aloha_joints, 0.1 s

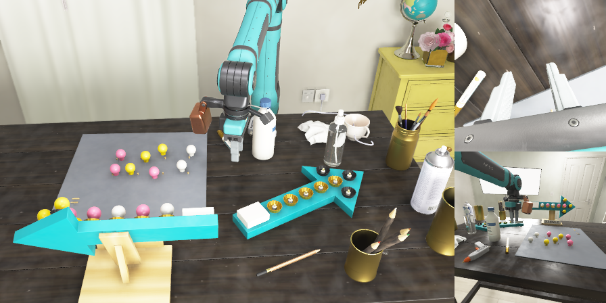R joints -7 -3 103 1 81 90, 618 66 96, 0 1 -100, 99 11 0, 40. Camera 1551 369 834, -75 -27 -60, -33 94 0
[-0.115, -0.058, 1.789, 0.009, 1.411, 1.577, 0.36]

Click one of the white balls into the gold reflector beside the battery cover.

[0.023, -0.048, 1.784, 0.001, 1.398, 1.405, 0.36]
